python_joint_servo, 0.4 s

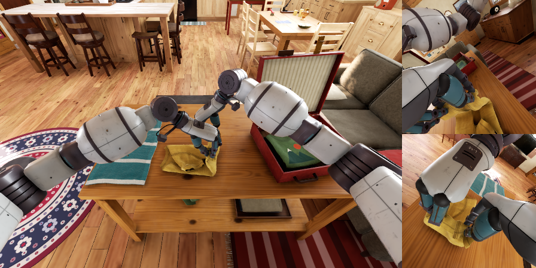R joints 80 29 -57 89 76 -84 -37, 728 -42 918, -1 -20 -98, 6 98 -20, 0, tips 21 46 154, 31 67 155, 5 66 156. L joints 74 37 -61 104 91 -61 -41, 624 -36 917, 0 -21 -98, 4 98 -21, 0, tips 21 -46 154, 32 -66 155, 5 -63 154. Torso joints 482. Base. Head 0 45. Camera 196 0 1448, 71 0 -71, 0 -100 0
right.servo_j([1.396, 0.502, -0.991, 1.558, 1.330, -1.459, -0.650])
right.gripper.move(0.000)
right.move_thumb(0.021, 0.046, 0.154)
right.move_index(0.031, 0.067, 0.155)
right.move_middle(0.005, 0.066, 0.156)
left.servo_j([1.291, 0.637, -1.060, 1.813, 1.594, -1.059, -0.719])
left.gripper.move(0.000)
left.move_thumb(0.021, -0.046, 0.154)
left.move_index(0.032, -0.066, 0.155)
left.move_middle(0.005, -0.063, 0.154)
torso.move(0.482)
base.move(0.000, 0.000, 0.000)
head.move(-0.002, 0.785)

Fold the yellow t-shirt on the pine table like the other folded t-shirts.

right.servo_j([1.406, 0.463, -1.014, 1.537, 1.301, -1.464, -0.626])
right.move_thumb(0.026, 0.086, 0.136)
right.move_index(0.028, 0.042, 0.143)
right.move_middle(0.007, 0.052, 0.149)
left.servo_j([1.274, 0.676, -1.051, 1.812, 1.639, -1.046, -0.774])
left.move_thumb(0.026, -0.083, 0.137)
left.move_index(0.028, -0.040, 0.143)
left.move_middle(0.006, -0.053, 0.148)
torso.move(0.483)
